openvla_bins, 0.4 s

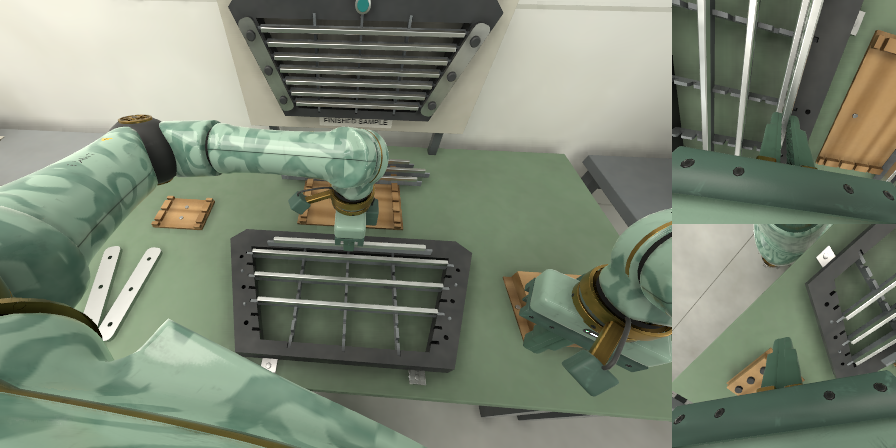R 270 159 371, -1 61 79, -85 -43 32, 0. L 25 35 539, 1 60 80, 7 -80 59, 8. Base. Head 23 53. Camera 544, 0 -61 -80

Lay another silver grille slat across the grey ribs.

128 128 128 128 128 128 0 123 186 84 128 128 128 0 128 128 128 128 128
